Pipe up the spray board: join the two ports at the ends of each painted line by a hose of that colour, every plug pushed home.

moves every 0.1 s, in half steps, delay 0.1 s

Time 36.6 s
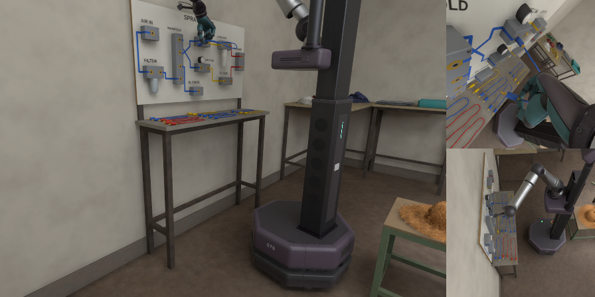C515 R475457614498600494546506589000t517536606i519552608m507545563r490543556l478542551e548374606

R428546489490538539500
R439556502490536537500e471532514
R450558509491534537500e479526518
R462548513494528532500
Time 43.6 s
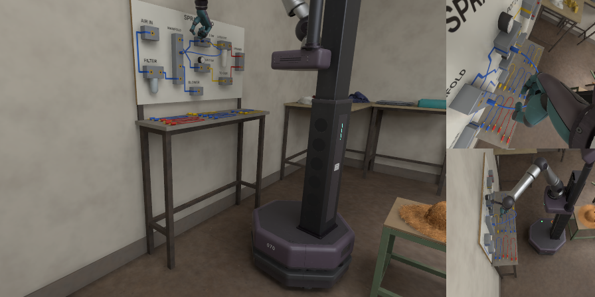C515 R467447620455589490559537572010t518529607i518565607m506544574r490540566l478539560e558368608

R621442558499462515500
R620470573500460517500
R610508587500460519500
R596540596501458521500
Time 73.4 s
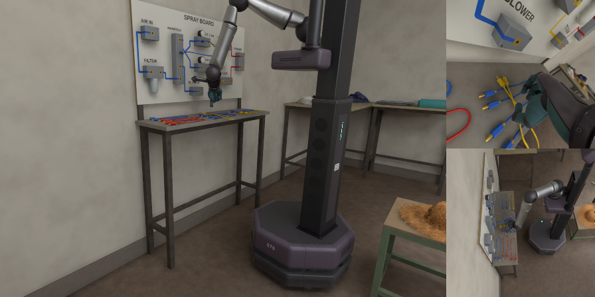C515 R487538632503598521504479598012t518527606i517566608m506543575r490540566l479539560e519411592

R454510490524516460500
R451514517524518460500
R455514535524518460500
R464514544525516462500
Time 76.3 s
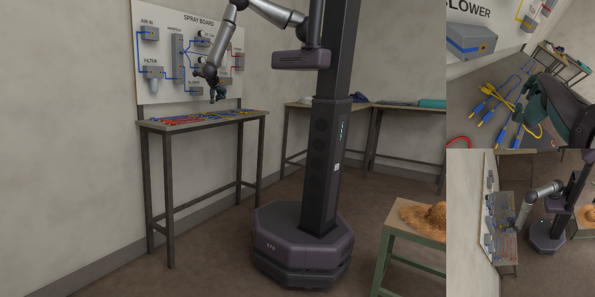C515 R491534632494596527544479587012t518527606i517566608m506543575r490540566l479539560e520410591

R428522573492508545500
R440520559495506540500
R454514545494506532500
R472510529496504520500
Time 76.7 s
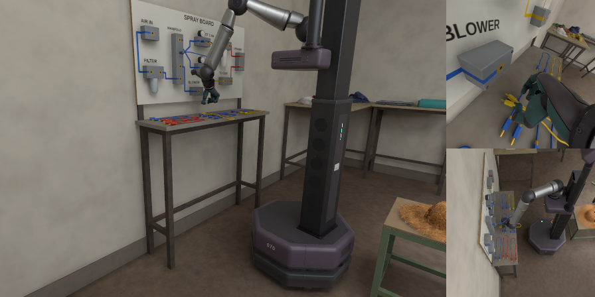C515 R477538645470592523552496585012t518527606i517566608m506543575r490540566l479539560e519413597

hold
hold
hold
hold
hold
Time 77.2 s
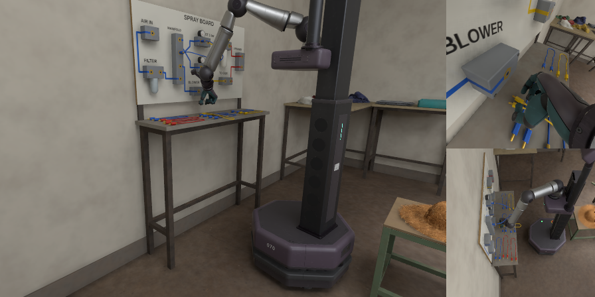C515 R474539647464591523554500584012t518527606i517566608m506543575r490540566l479539560e519415598

Rt500497505i499504506
Rt500487514i497516515
Rt499473517i497530516
Rt498466511i499532508
Rt498474503
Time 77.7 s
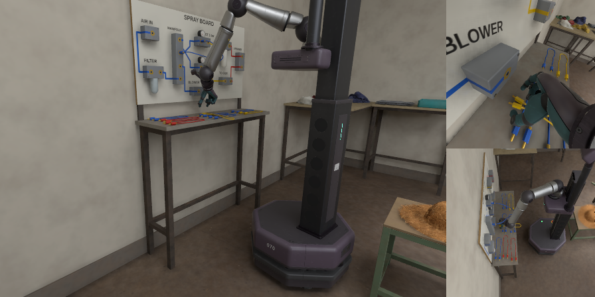C515 R474539647464591523553500585045t517507623i514592625m506543575r490540566l479539560e519415598

Ri501508498
Rt499496499
hold
Rt500505501i500495501
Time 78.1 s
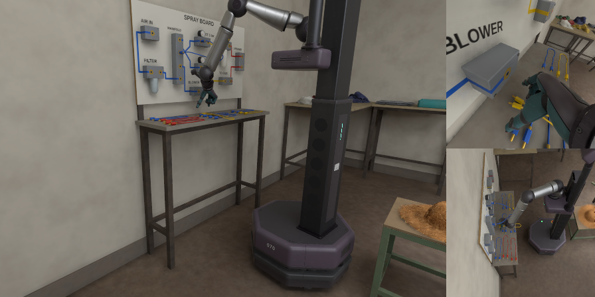C515 R474539647464591523553500585069t515488623i515602625m506543575r490540566l479539560e519415598

R502500499t500511501i500489500
R501504502t500512501
R499506503t500512500i500494499
R499506503t500512500i500491499
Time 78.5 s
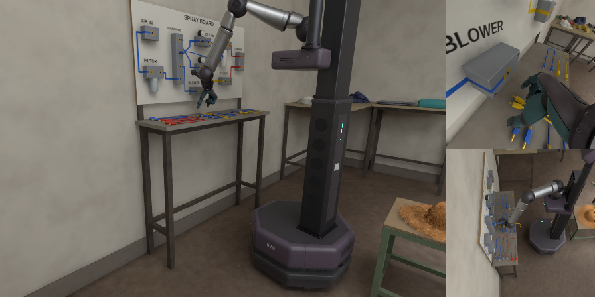C515 R473539647464591523553500585054t515498624i515590626m506543575r490540566l479539560e518415598

R499506503t500512500i500489500
R499506503t500512500i500489500
R499506504t500511500i500488500
R499506504t500509500i500488500
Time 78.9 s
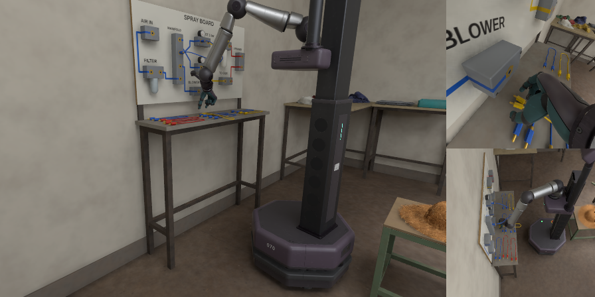C515 R473540648464591523553500585031t515514624i515578626m506543575r490540566l479539560e518417599

R499506503t500509500i500487500
R499506503t500509500i501489500
R499506503t500510500i500494500
R499506503t500501499i500496499
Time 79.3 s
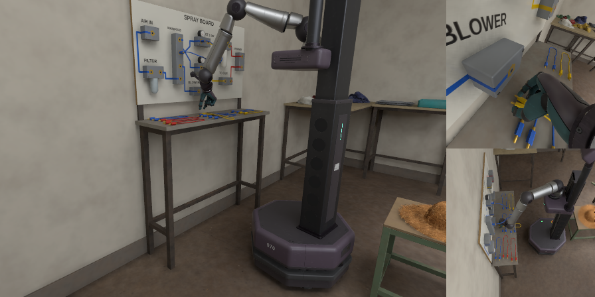C515 R472542648464591523553500585013t515525625i516563626m506543575r490540566l479539560e518418599

R499506503t500507498i501491497m500500498r500500498l500500498
R499506503t500501500i500498500m500500499r500500499l500499500
R499506503t500507499i501494499m500500499r500500499l500500499
R499506503t501511497i502491497m500500497r500500497l500500498
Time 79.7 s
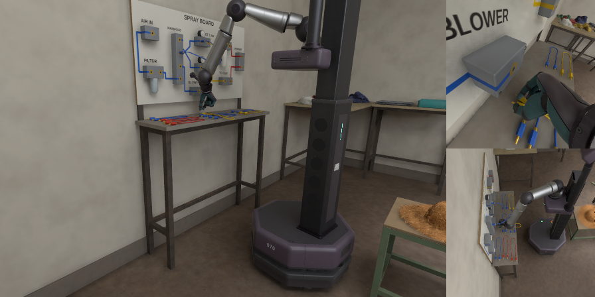C515 R472543649464591523553500585005t515531624i516558625m506543573r490540565l479539559e517420600

R499506503t500501500i500501500m500500501r500500501l500500501
R499506503t499497502i498508502
R501504502
hold
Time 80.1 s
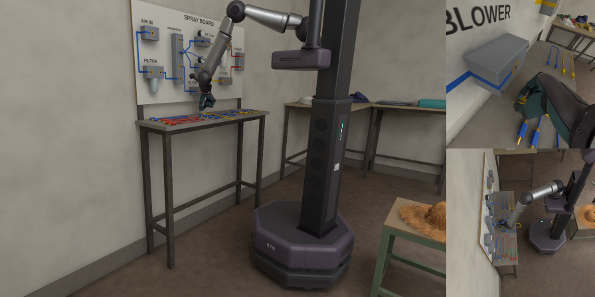C515 R471544649464591523553500585001t515534623i516557624m506543574r490540565l478539559e517421600

hold
Ri500501500
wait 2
R499508504
R496518508
R496524508
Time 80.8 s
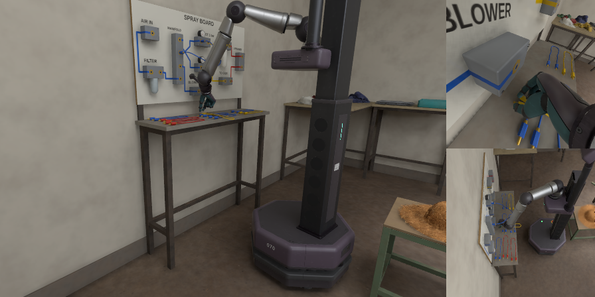C515 R471545649464591523553500585005t515532625i516561625m506543574r490540566l478539560e517422600

R496524506
R499520503
R500516500
hold
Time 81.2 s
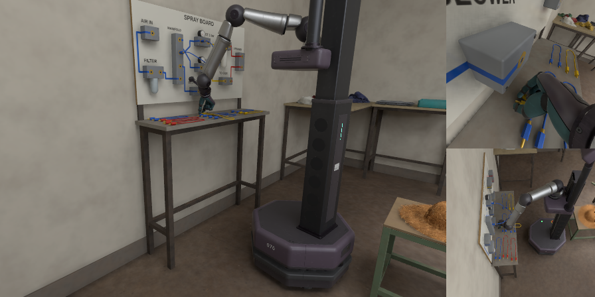C515 R470548650464591523553500584005t515532625i516561625m506543574r490540566l478539560e516426601

hold
hold
hold
Rt500506500i500496500
hold
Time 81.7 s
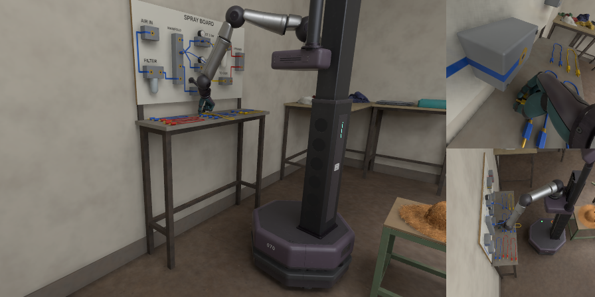C515 R470549650464591523553500585005t515533625i516561625m506543574r490540566l478539560e516427601

Rt500506499i501495500
Rt499507499i500495500
Ri500495500
Rt499505500i500497500
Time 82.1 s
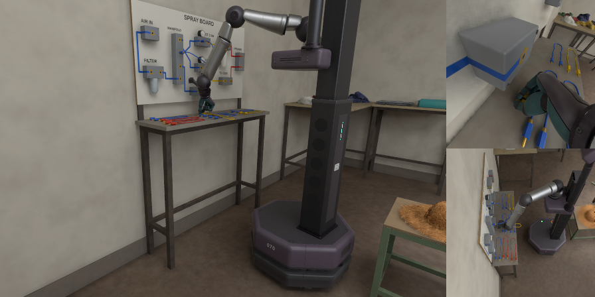C515 R470550650464591522553500585000t516538625i516556626m506543574r490540566l478539560e516427601

Rt500505498i501495498r500500499l500500499
Rt500510496i502490496m500500497r500500497l501500497
Rt501514494i503486494
Rt500513495i502488495m500500497r500500497l501501497
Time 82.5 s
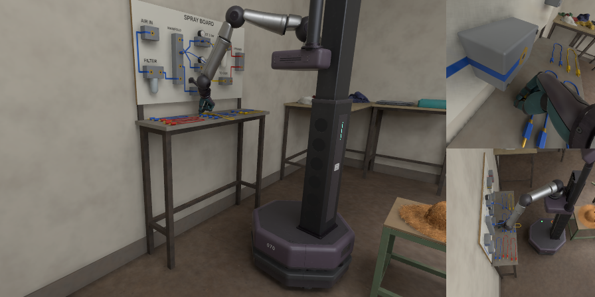C515 R470550650464591522553500585000t516539625i516554625m506543574r490540565l479539559e516427601

Rt499506498i500495498m500500497r500500497l501500497
Ri500497499m500500497l500500498
Rm500500497r500501498l500501498
Rl500501499
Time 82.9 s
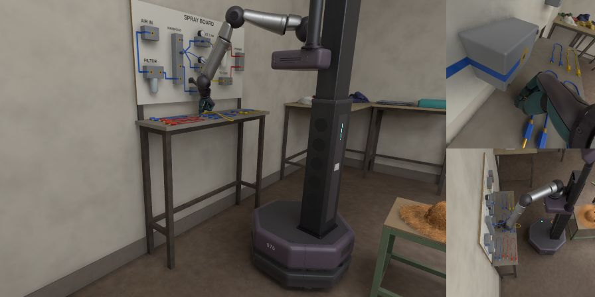C515 R470550650464590523553500585000t516541624i517551624m506544569r491540561l479539555e516427601

Rl500501500
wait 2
R505502496500498500500t500504498i500498499m500500501r499500501
R506502492t499497500i499505501m500500503r499500502l500500502
Rt499491500i498511501m500500506r500498503l501498503
Rt499488501i498513501m500500506r500498504l500498503
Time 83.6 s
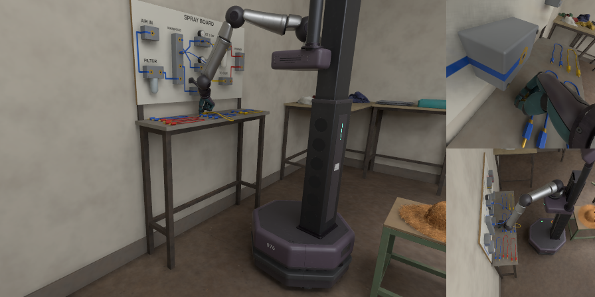C515 R470550650464590523553500585000t516541624i517551624m506543568r490541561l479540555e516427601

R503502497i498512501m500500502r500499503l500499503
Rt499491501i499509500m500500501
R501502497500492500500t499493501i499507500r500501501
R502502495500484500500t499494501r500501501e498498482
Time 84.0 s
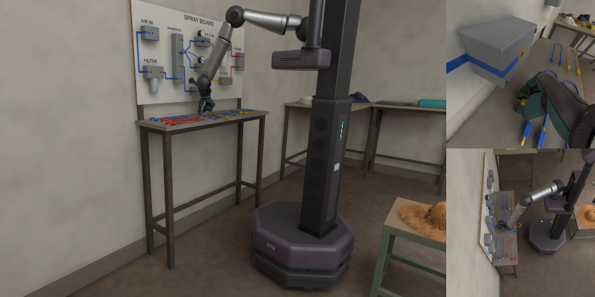C515 R470550650464590523553500585007t516531624i515564625m507544574r490539565l478539559e516427601

R501502489500472500500t499498500
R497502484500464500500t499505499i501494499m500500499r500500499l501500499
R498502482500458500500t500512497i502487497m500500497r500500497l501500497
R497502480500456500500t500513497i502485497
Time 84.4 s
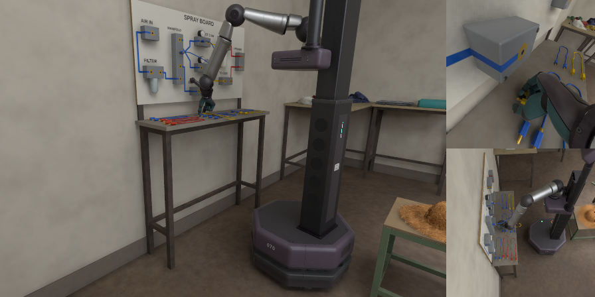C515 R470550649461590519543500591010t516531624i515568625m507543574r490540566l479539559e516426597

R500500483500456500500m500500497r500500497l501500497
R501498485500460500500t498489503i499508503m500500502r500500502l500500502
R504498492497466499500t498486503i498510503r500500502e498504456
R506498500497474499500t498484503i498510503
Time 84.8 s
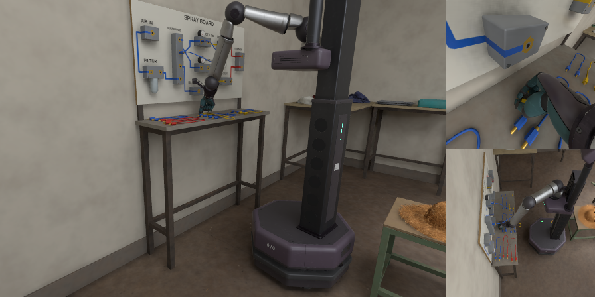C515 R469550646458590509520499598000t516539622i516558624m507543571r490540563l479539557e516425590

Rt498488502i499507502m499500501r500500502l500500501
R506502504500492500500t498492501i499506501l500500501
Rm500500501
Rt498497500
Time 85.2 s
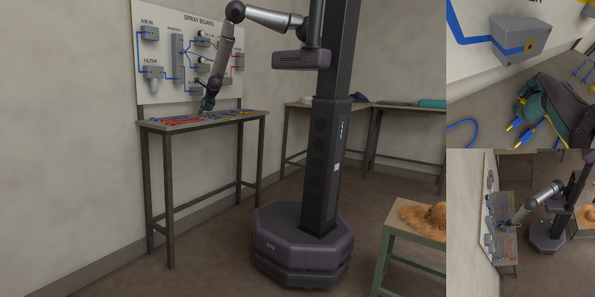C515 R469549645458591504509500600014t516525625i515565626m506543574r490540566l479539559e516425586

R504504499t498499500
Rt498500500i499503500
R504504501500502500500t497501500
R505502502500514500500t497501500i499502500
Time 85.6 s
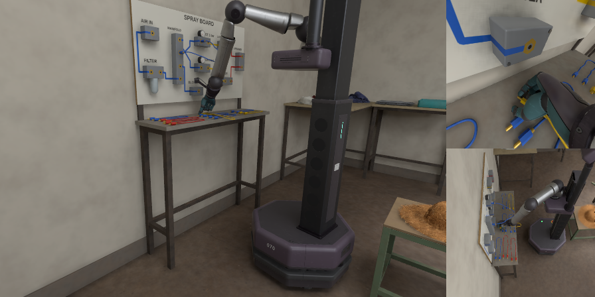C515 R469550645458591504508500600015t516525625i515567626m507543575r490540566l479539560e515425586

R506502506500526500500t497502500
R511502507500536500500t497503500i499500500
R517502507500538500500t498505499i500498499
R520504502499536498500t498506499i500497499
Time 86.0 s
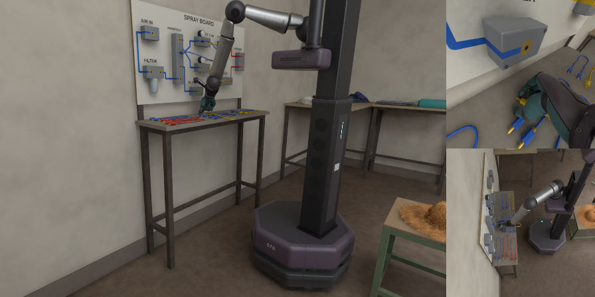C515 R469549646458590509521500598017t514524625i515568626m507543575r490540566l479539560e516424588

R521504493499532498500t498506499
R520504489501524497500t498505499i500499500
R520504489502516499500
R514504493502510499500
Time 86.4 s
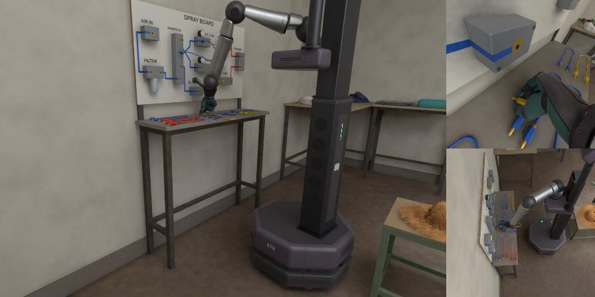C515 R472550646460591515536500593009t516530624i515565625m507543575r490540566l479539560e516424592

hold
hold
R506502498t497499500
hold
Rt496498500
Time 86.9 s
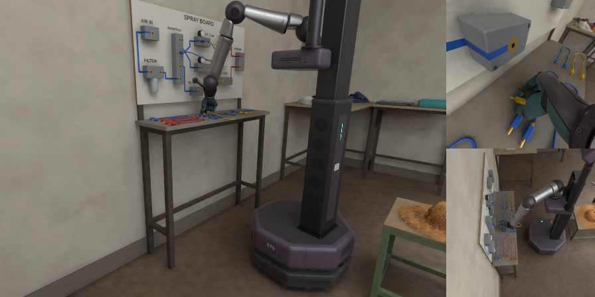C515 R473550645461590517539500592008t516531624i515565625m507543575r490540566l479539560e516424592

Rt497502500i500497500
R506504500499498498500t499503500i500496500
Ri500496500e499504492
R508504504499496498500t499504500i500495500
R508504506500494500500i501495500
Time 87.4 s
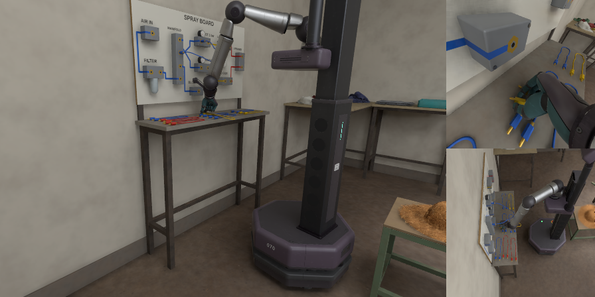C515 R473550645461591516538500592005t516532624i515562625m507543575r490540566l479539560e516424592

Rt499502500i501497500
R506504506t499505498i501497498m500500499r500500499
Rt499510497i501493497m500500497r500500497l501501498
Rt499513496i501491497
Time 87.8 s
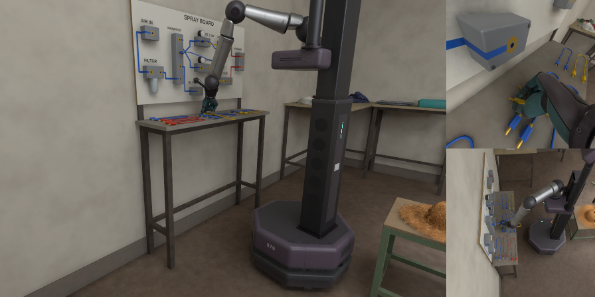C515 R473550646460590515536500593004t517532625i516559626m507543574r490540566l479539560e516424590

Rm500500497r500500497l501500497
Rm500500497r500500497l500500497
Rt498510497i501493498m500500497r500500497
Rt498507498i501495499m500500497r500500497l500500498
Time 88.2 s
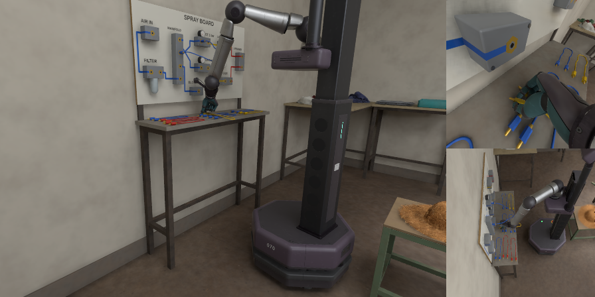C515 R473550646460590515535500594003t517533624i516558625m507544570r490540562l479539556e516424590

Rm500500497r500501498l500501498
R503502501500500500500
R498500501501498502500
R489498499502492506500
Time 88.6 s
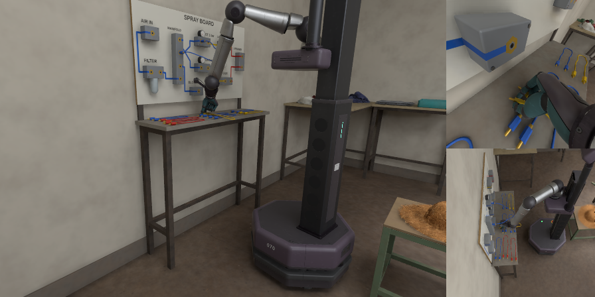C515 R473550646460590515535500594003t517533624i516558625m507544567r490540559l479540554e516424590

R478496497503486509500
R462496494505482513500
R450496490505478515500t500507498r499501500
R442496486505476515500t501505499i500497499
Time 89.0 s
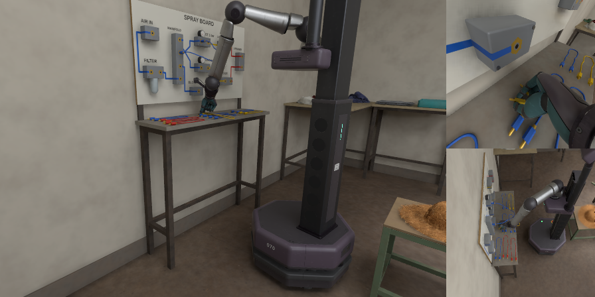C515 R470549646456589514530500595003t515533624i516559626m507544567r490541559l479541554e515425587

R439498483503476516500
R442500480502476512500
R447504480501478510500t501505499i500495498
R460504482501482508500
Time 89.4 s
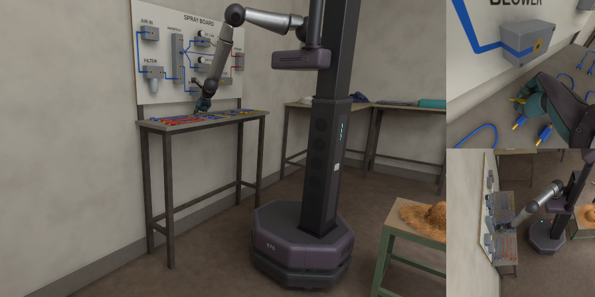C515 R460549643448585509517500599002t515535624i516559626m507544567r490541559l478541554e515430581

R472506486499488504500
R484506491t501506498i501494498
R492504494500496500500i501492498r500501499
Rm500501499
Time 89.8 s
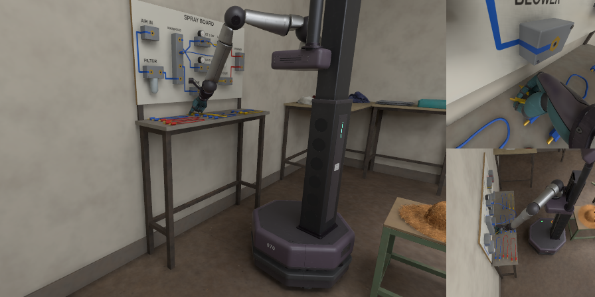C515 R455550641444583505509500600001t516535624i516559625m507544567r490541559l478541554e515432579

Ri501493498
hold
Rm500500501
Rt501507498r500500501
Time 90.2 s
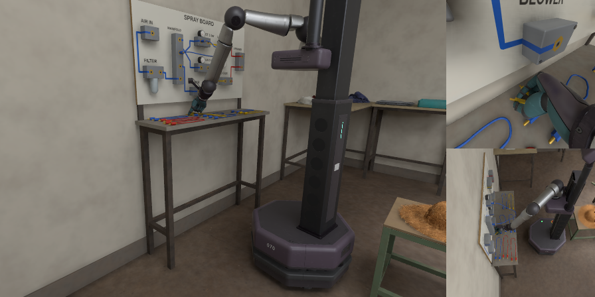C515 R454550640444583505508500600002t516535624i516558625m507545566r490542559l478541553e515433579

hold
hold
R510502503499508496500
R515500507499516490500
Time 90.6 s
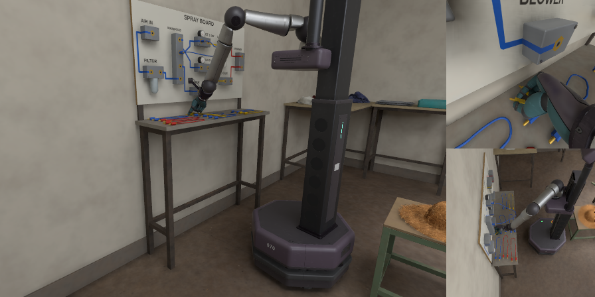C515 R454550640444583505508500600002t517535624i516558625m507545567r490542559l478541554e515433579

R526498521497524484500
R540498535495532480500
R553498549495538480500e503478582
R562500557494542483500e505484576
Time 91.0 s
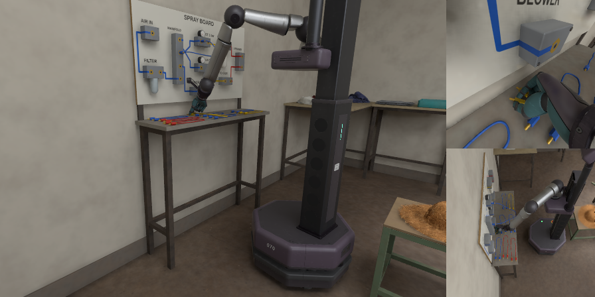C515 R455550642449585508516500599002t517535624i516558625m507545567r490542559l478541554e515430585

R568500561495542487500
R566500562497538491500
R559502556497530492500
R547502545499522496500
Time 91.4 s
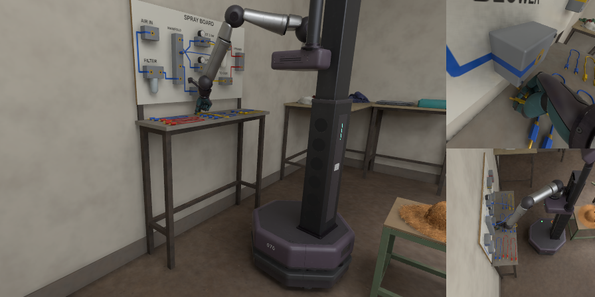C515 R464549651458589516536500593002t517534624i516558625m507545567r490542559l478541554e515427596

R531502529
R520504514
R504504499
R494506487
